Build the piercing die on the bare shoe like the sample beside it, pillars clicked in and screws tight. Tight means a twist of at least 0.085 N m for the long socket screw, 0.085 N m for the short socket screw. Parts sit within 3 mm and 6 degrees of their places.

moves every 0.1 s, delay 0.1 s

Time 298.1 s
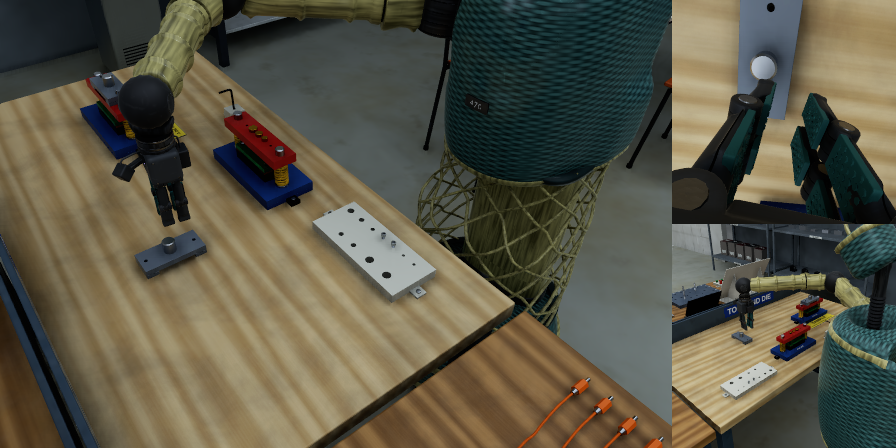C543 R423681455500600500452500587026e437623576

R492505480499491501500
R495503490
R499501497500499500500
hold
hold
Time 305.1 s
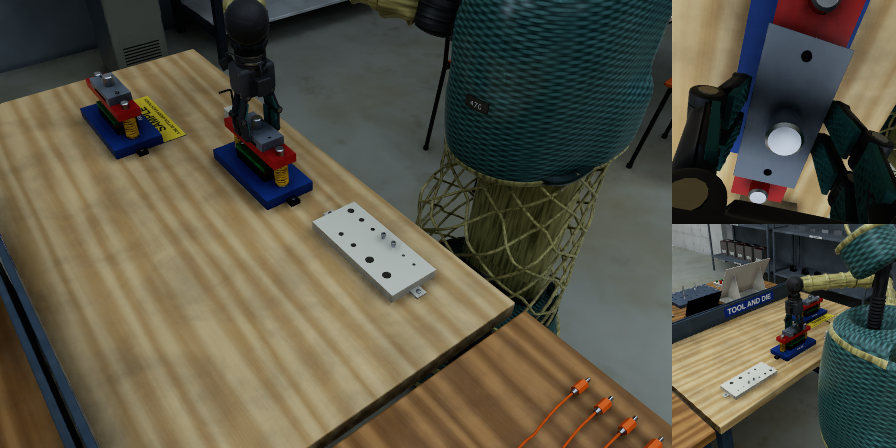C543 R459672517500600500580500560062e448620636

R501489500500500500500
R501475499
R506467494500499500500
R514465487500497500500e495487484
R525477477500494500500e491489471
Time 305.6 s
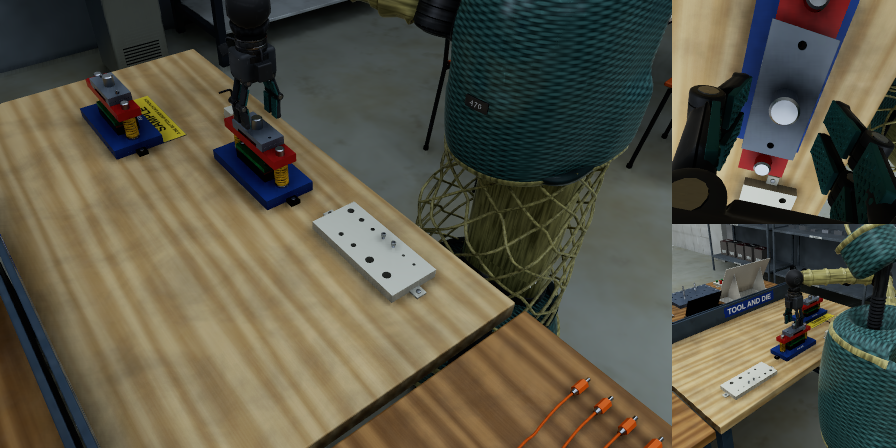C543 R461661515500600500580500560062e448616635

R534494468500491500500e488490461
R539508462500489500500e487491452
R540515462500488500500e488495449
R539519464500488500500e490498449
R538520465500488500500e492498448
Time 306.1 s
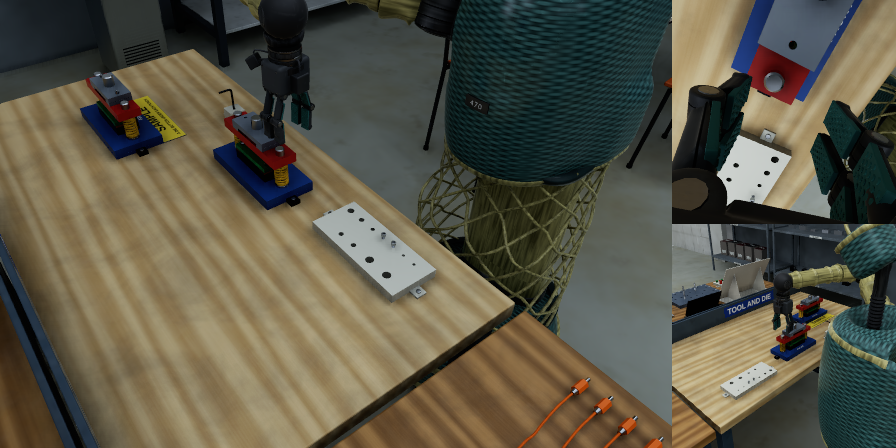C543 R480662497499600500567500574062e441611613

R538521464500488499500e493502447
R539522464500488499500e495504446
R539523464499489499500e498505445
R538522465499489500500e500506445
R537521465499488500500e502508446
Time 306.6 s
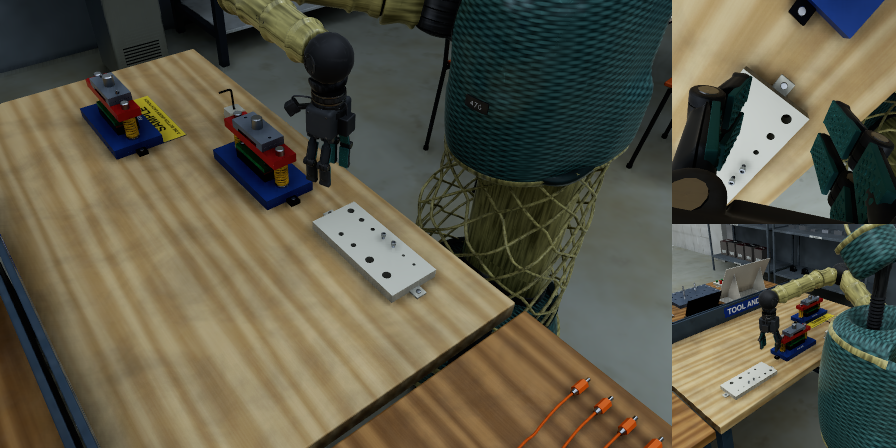C543 R500674478500600500550500587062e438612584

R536521466499488500500e505507447
R532519469499490500500e508508450
R529517473500491499500e507509458
R522513479500493499500e507509467
R517510485499495500500
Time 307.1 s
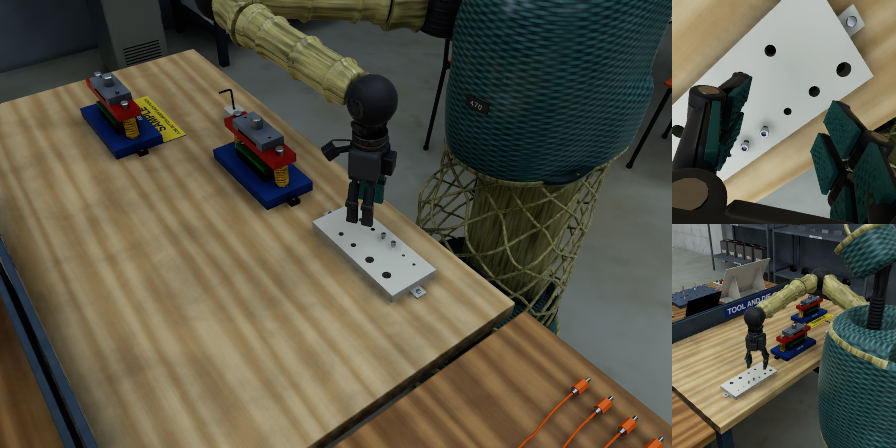C543 R517684461500600501532499595062e441615556

R510505491499497500500
hold
hold
hold
R500500500
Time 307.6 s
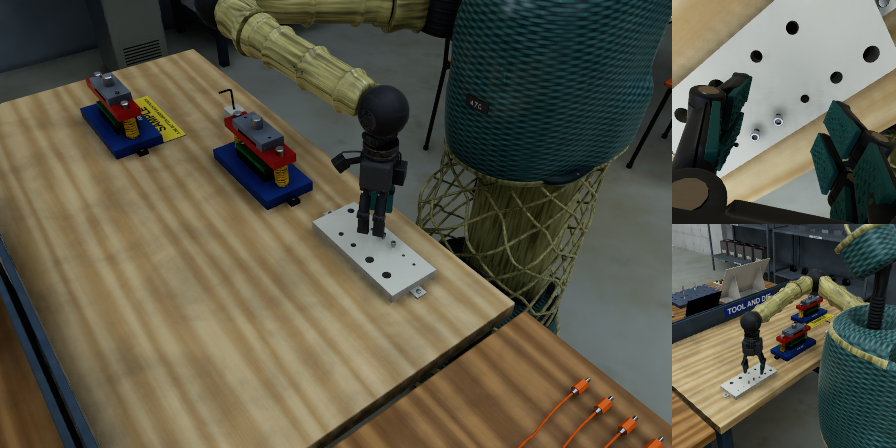C543 R521686458500600500529500596062e442617549

hold
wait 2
R502509500500500500460
R505517499500500500460e500511495
R504518499500500500461
R502514499
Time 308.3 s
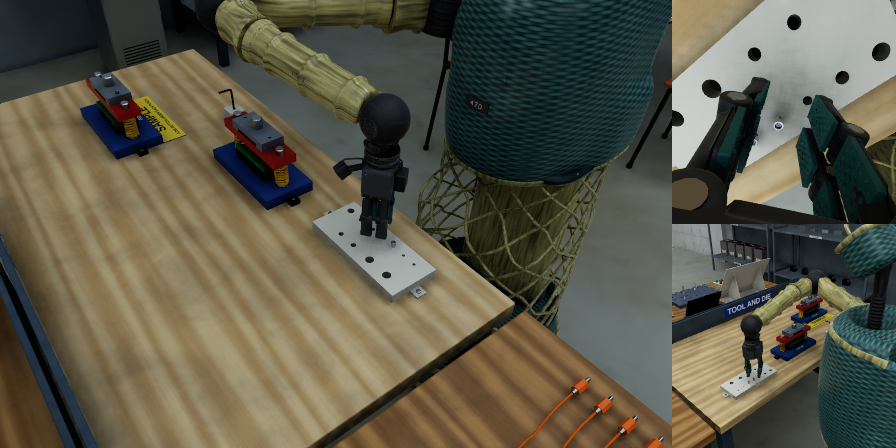C543 R522690458500600500528500596023e442619548

R501507500
hold
hold
hold
R500500500500500500482
R500500499
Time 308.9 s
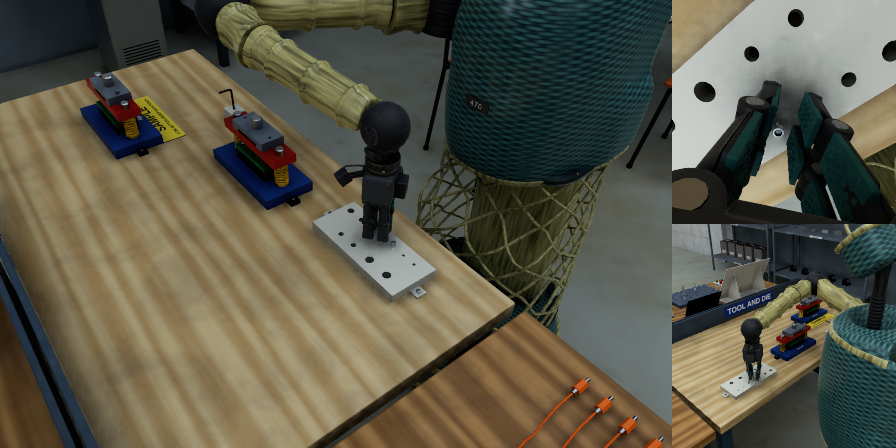C543 R522693458500600500529500596019e442621547

hold
hold
R500493500
R500479501e501490502
R495470506e498485512
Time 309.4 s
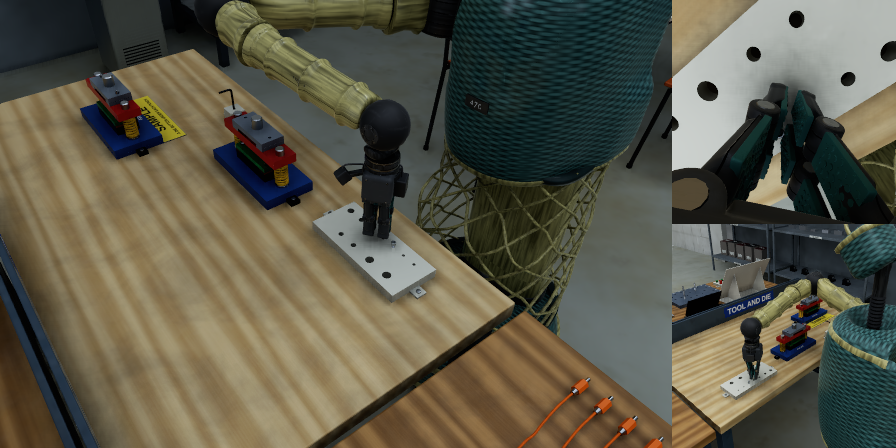C543 R522691458500600500529500596008e443620547

R485468514e495484525
R474470523e492487539
R468475530e491491548
R465479533e492495552
R465481534e494495554
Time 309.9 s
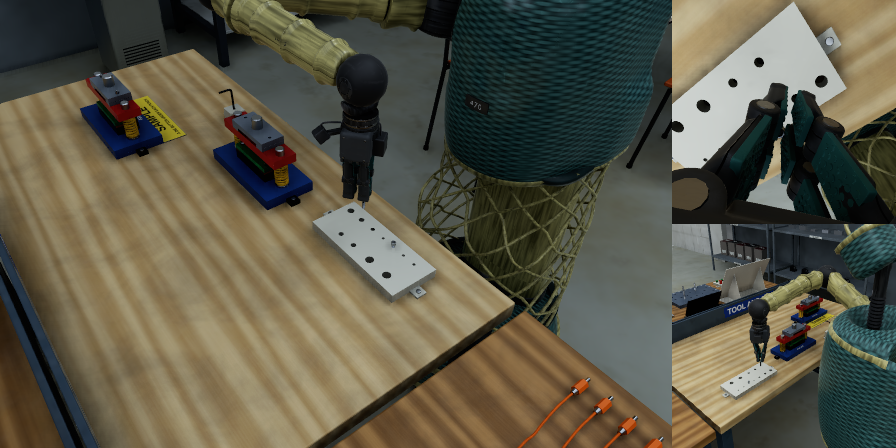C543 R510675469500600499529501596008e440613563

R464481534e497495554
R464480534501499500500e499496554
R464480533e501498552
R464480534e503499553
R464481533e505501550
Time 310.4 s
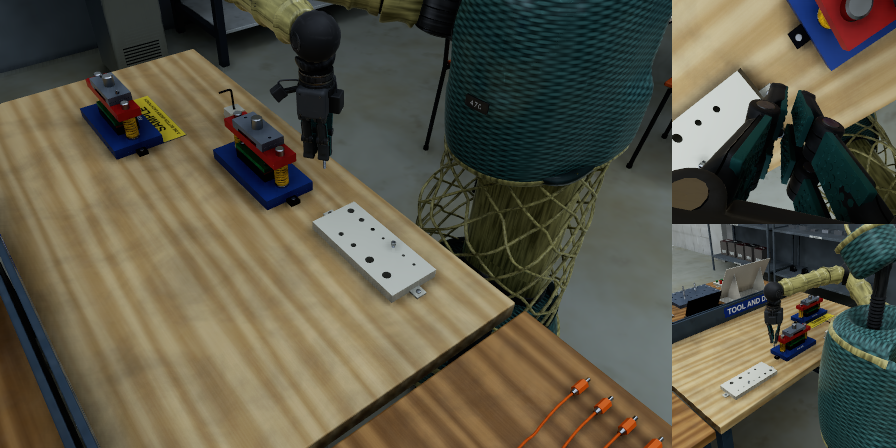C543 R491665488501600499528500596008e438611593

R464480534e507502549
R464480533e509500546
R464480533501499501500e510501544
R464483533e511503540
R463487534e512506541
